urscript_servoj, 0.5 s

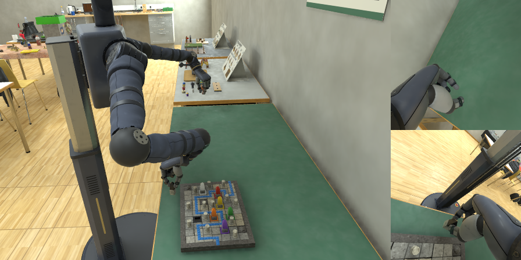R joints -36 65 -4 125 82 -84 -113, 156 -315 83, 0 0 -100, -77 64 0, 1, tips 15 35 124, 16 59 125, 6 44 67, -10 40 60, -21 40 54. L joints 62 48 -69 46 116 -69 -85, 601 399 142, 0 -1 -100, -37 93 0, 8, tips 15 -30 124, 15 -64 126, 6 -43 74, -10 -40 66, -21 -39 60. Torso joints 779. Base. Camera -73 -1124 732, 33 82 -46, 92 -39 -3
servoj([-0.6362, 1.1302, -0.0660, 2.1811, 1.4382, -1.4602, -1.9805]) # right
rq_move(251) # right
set_thumb([0.015, 0.035, 0.124]) # right
set_index([0.016, 0.059, 0.125]) # right
set_middle([0.006, 0.044, 0.067]) # right
set_ring([-0.010, 0.040, 0.060]) # right
set_little([-0.021, 0.040, 0.054]) # right
servoj([1.0734, 0.8429, -1.2038, 0.7961, 2.0173, -1.2069, -1.4804]) # left
rq_move(233) # left
set_thumb([0.015, -0.030, 0.124]) # left
set_index([0.015, -0.064, 0.126]) # left
set_middle([0.006, -0.043, 0.074]) # left
set_ring([-0.010, -0.040, 0.066]) # left
set_little([-0.021, -0.039, 0.060]) # left
set_torso([0.779])
set_base([0.000, 0.000, 0.0000])

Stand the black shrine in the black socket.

servoj([-0.9008, 0.8320, 0.5543, 2.0411, 1.5913, -1.5451, -1.8532]) # right
rq_move(255) # right
set_thumb([0.017, 0.051, 0.118]) # right
set_index([0.019, 0.042, 0.119]) # right
set_middle([0.006, 0.044, 0.064]) # right
set_ring([-0.010, 0.041, 0.057]) # right
set_little([-0.021, 0.041, 0.052]) # right
servoj([1.0741, 0.8397, -1.2042, 0.7905, 2.0168, -1.2077, -1.4823]) # left
set_index([0.015, -0.063, 0.126]) # left
set_base([0.000, 0.000, 0.0006])
